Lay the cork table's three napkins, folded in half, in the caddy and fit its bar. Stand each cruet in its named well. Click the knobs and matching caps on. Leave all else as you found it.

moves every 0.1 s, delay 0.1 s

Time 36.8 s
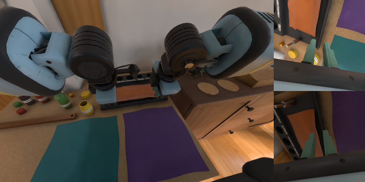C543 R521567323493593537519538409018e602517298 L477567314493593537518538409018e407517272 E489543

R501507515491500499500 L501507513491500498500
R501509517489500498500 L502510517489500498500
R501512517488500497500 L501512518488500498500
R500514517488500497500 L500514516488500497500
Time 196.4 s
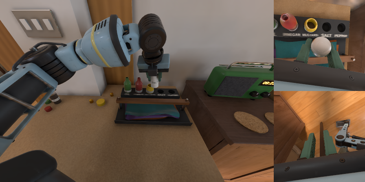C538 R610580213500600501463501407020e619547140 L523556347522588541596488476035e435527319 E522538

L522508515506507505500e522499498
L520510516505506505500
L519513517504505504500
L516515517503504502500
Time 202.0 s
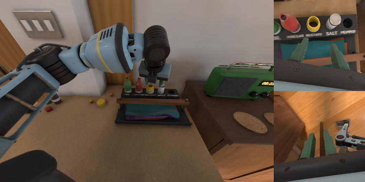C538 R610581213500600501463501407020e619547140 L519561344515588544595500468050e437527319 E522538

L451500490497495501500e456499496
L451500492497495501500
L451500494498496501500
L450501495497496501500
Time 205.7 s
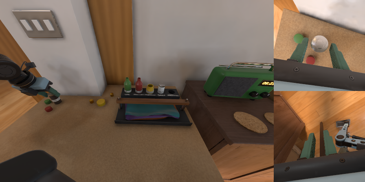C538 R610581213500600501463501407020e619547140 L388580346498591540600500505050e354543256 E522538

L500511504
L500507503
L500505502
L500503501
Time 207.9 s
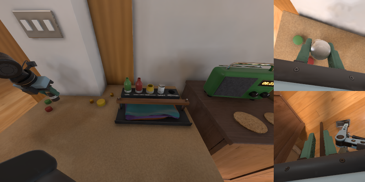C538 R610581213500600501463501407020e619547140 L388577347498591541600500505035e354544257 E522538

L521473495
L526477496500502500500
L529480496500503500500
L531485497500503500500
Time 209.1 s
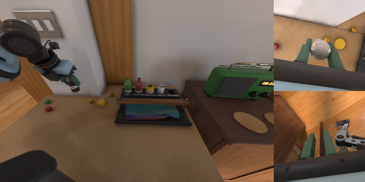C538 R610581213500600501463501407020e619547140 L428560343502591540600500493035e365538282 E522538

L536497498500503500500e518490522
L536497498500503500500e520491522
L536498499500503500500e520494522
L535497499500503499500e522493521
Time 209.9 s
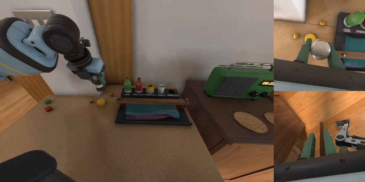C538 R610581213500600501463501407020e619547140 L459558342506591540599500484035e383532301 E522538

L536499498500504500500
L535499499500504500500
L536499500500503500500e528492514
L536499500500503499500
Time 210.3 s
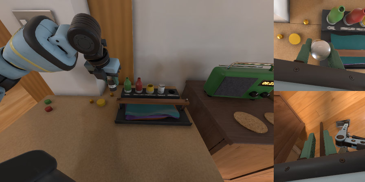C538 R610581213500600501463501407020e619547140 L475557341508592539598500479035e395530309 E522538

L536499500501504499500
L535499500500504500500
L535499500500504500500
L536499501500504500500
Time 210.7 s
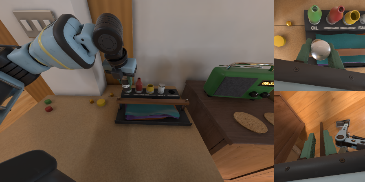C538 R610581213500600501463501407020e619547140 L490557341511592539596500474035e409527315 E522538

L536500501501504500500e532493506
L536500501501504500500
L536499502500504499500
L535499502500504500500
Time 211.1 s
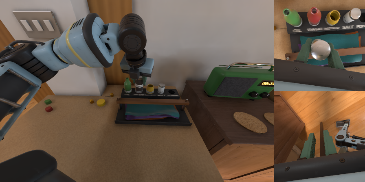C538 R610581214500600501463501407020e619547140 L506557342513591539595500468035e423525318 E522538

L535499502500504500500
L536500503500504500500
L536500504500504499500
L535500506501504499500
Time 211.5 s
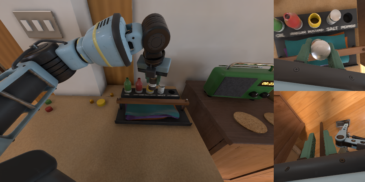C538 R610581214500600501463501407020e619547140 L522557343515592537593500462035e437525319 E522538

L534500509501504500500e531496497
L533502512500504500500
L533502514500504499500
L531504516500504499500
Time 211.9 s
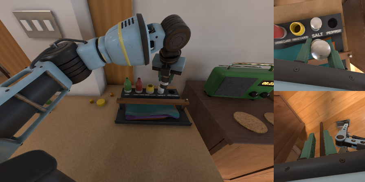C538 R610581213500600501463501407020e619547140 L536558348517592536590500457035e451524317 E522538

L530505518501504500500
L528508521
L524512522
L518519521500501499500
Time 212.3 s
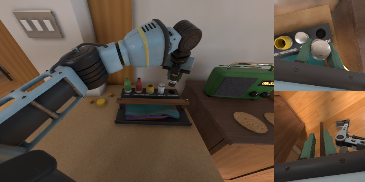C538 R610581213500600501463501407020e619547140 L549561356519592536588500453035e465526313 E522538

L513524518
L507526511
L503524505
L500519502e498505502
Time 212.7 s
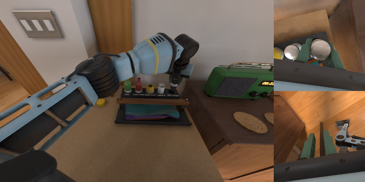C538 R610581213500600501463501407020e619547140 L554571362520591536588500452035e474532310 E522538

L499512500e497503502
L499505500
hold
L500500500
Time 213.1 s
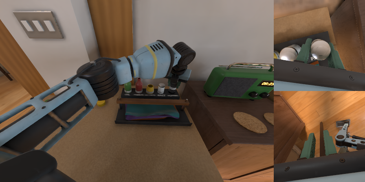C538 R610581214500600501463501407020e619547140 L554576362520591536588500453035e473535311 E522538

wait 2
L500502500
L501504500
L501505500
L500504499
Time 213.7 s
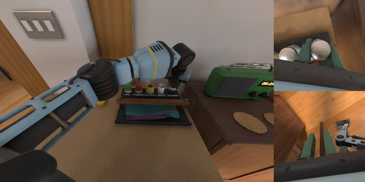C538 R610581214500600501463501407020e619547140 L554577362520591536588500452035e473535311 E522538

L500505499
L500505500
L500505500
L500505500
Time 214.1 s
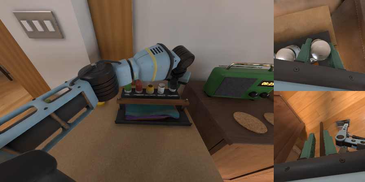C538 R610581214500600501463501407020e619547140 L554579362520591536588500452035e473536311 E522538

L500505500
L500505500
L500505500
L499505500
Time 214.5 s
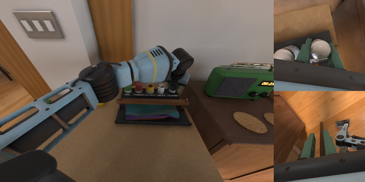C538 R610581214500600501463501407020e619547140 L554582362520591536588500452035e473538311 E522538

L500504500
L500504500
L500506500
L500500500
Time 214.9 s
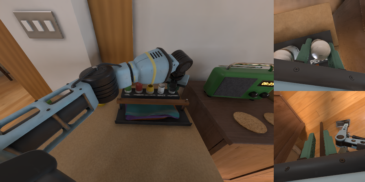C538 R610581214500600501463501407020e619547140 L554583362520591536588500452035e473539312 E522538

hold
hold
hold
hold
hold
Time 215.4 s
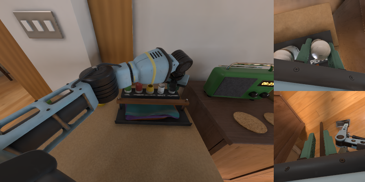C538 R610581214500600501463501407020e619547140 L554583362520591536588500452035e473539312 E522538

L500500500500500500511
hold
hold
hold
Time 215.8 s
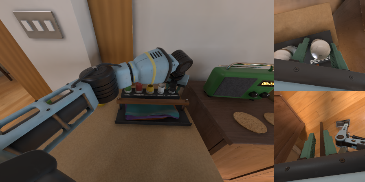C538 R610581214500600501463501407020e619547140 L554583362520591536588500452046e473539312 E522538

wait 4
L500491498
L498480495
L494469489
L490464484500499501500
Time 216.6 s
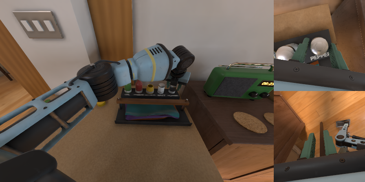C538 R610581214500600501463501407020e619547140 L553577360520591536588500452046e472537312 E522538

L483467479500497501500
L477473474500496500500e472484509
L469480476500495500500e466487510
L463486480499494500500e463491509
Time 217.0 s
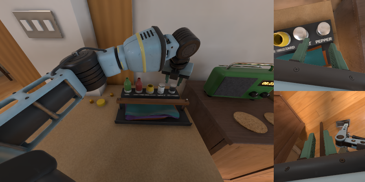C538 R610581213500600501463501407020e619547140 L545563351518591537590500456046e463529314 E522538

L458491486499493500500e461493508
L455495491499493501500
L454498494499494501500
L453498496499494501500
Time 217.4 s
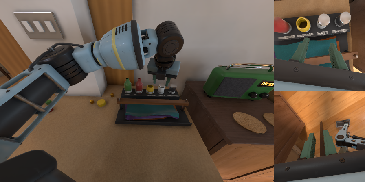C538 R610582214500600501463501407020e619547140 L527561345514591538594500465046e447527318 E522538

L453499497498494501500
L453499498498494501500
L453500500499494500500e460501497
L454501502500493500500e460502495
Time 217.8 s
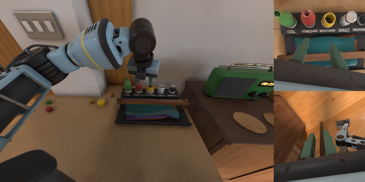C538 R610582214500600501463501407020e619547140 L507560344511592538596500473046e429528319 E522538

L454503503499492500500e462503493
L454504504499491501500e461503491
L454506505500491501500
L455509506500491500500
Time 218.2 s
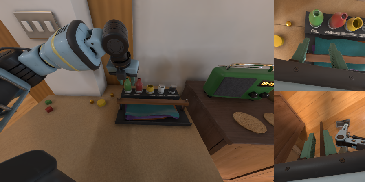C538 R610582214500600501463501407020e619547140 L487561346506592539599500485046e412529316 E522538

L457512508500491500500
L460516510500492500500
L468525513499493500500
L476532516499495500500
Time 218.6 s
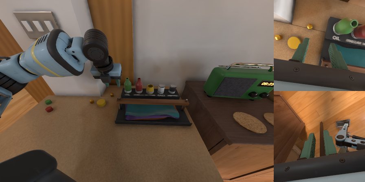C538 R610582214500600501463501407020e619547140 L469567349501592540600500498046e397534311 E522538

L485533516500497501500
L490528514500497501500e496508498
L495521511500498500500
L497514507
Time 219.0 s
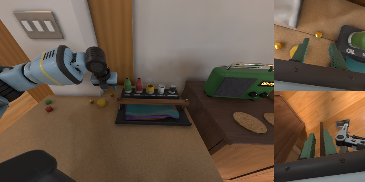C538 R610582214500600501463501407020e619548140 L463580356498592539600500503046e392539308 E522538

L499508503
hold
hold
hold
L500502501500500500484
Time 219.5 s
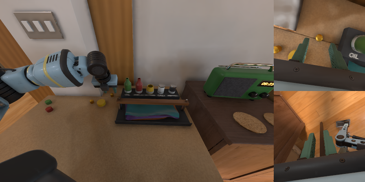C538 R610582214500600501463501407020e619547140 L462583357499592539600500503046e391541308 E522538

L500505503
L500510504
L500512505
L500513505
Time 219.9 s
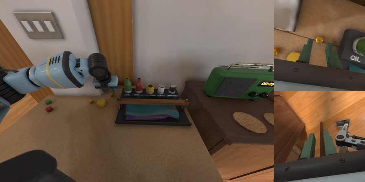C538 R610582214500600501463501407020e619547140 L462586358499592539600500503030e392542308 E522538

L500513505
L500512504
L500510504
L500506503
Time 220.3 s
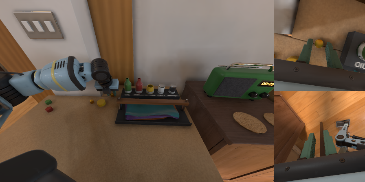C538 R610582214500600501463501407020e619547140 L462591360499592539600500503030e392544309 E522538

L500504502
hold
L500501500
hold
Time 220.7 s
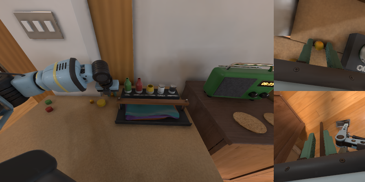C538 R610582214500600501463501407020e619547140 L462593361499592539600500503030e392545309 E522538

hold
L500500500500500500470
hold
hold
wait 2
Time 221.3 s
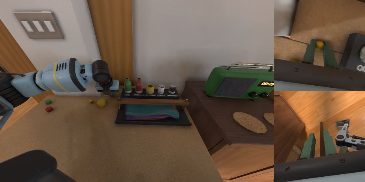C538 R610582214500600501463501407020e619547140 L462593361499592539600500503018e392545309 E522538

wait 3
L500493498
L501485496500501500500
L501476494e500488500
L502471491500502500500
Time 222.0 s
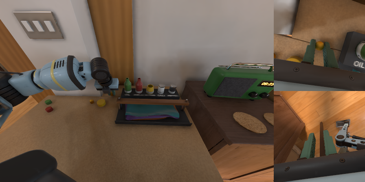C538 R610582214500600501463501407020e619547140 L462589360499592539600500502018e392544308 E522538

L503469488500502500500
L505470485500502500500
L507472483500503500500
L509474483500504500500
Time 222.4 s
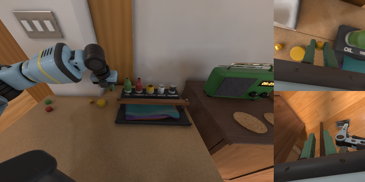C538 R610581214500600501463501407020e619547140 L464575354501592539600500499018e392538308 E522538

L514477483500504500500
L519480482500505501500e513487506
L524483483500505501500e518487508
L527487484499505500500e521489509
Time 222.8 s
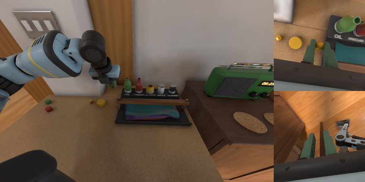C538 R610581214500600501463501407020e619547140 L471565347503592539600500492018e395534310 E522538

L529490486499505500500
L530492488500505500500
L532494490500506499500
L533497492500506499500
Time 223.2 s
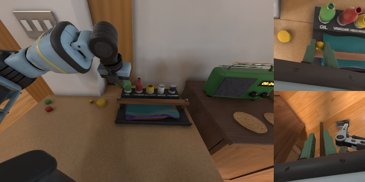C538 R610581214500600501463501407020e619547140 L484561341506592538599500484018e405530314 E522538

L533500493500506500500
L533501493500506500500
L533500494500506500500e526494505
L534500495501506500500
